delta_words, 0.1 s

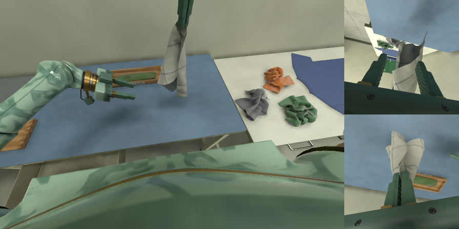R 31 160 379, -6 99 9, -80 0 -59, 2. L -165 364 304, 80 57 19, -23 0 97, 52. Base. Camera 1478, 0 88 47, 100 0 0

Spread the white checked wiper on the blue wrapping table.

R left 2 near 2 tipnear 1 cw 7 close 1 L right 0
